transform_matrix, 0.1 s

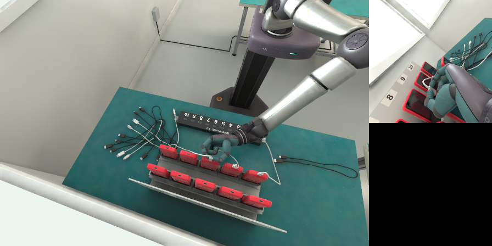R 696 -153 163, 98 -21 0, -21 -98 0, 0, tips 17 35 105, 18 56 109, 7 45 63, -10 43 56, -22 42 51. Base. Camera 855 -162 754, -42 -18 -89, -29 96 -6
matrix: -0.004 -0.206 0.979 0.696 0.002 -0.979 -0.206 -0.153 1.000 0.001 0.004 0.163; gripper: 0.000; thumb: 0.017 0.035 0.105; index: 0.018 0.056 0.109; middle: 0.007 0.045 0.063; ring: -0.010 0.043 0.056; little: -0.022 0.042 0.051
base: 0.000 0.000 0.000

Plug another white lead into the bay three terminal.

matrix: 0.014 -0.197 0.980 0.694 0.025 -0.980 -0.197 -0.153 1.000 0.027 -0.008 0.162; thumb: 0.019 0.051 0.097; index: 0.023 0.037 0.094; ring: -0.011 0.043 0.056; little: -0.022 0.042 0.052
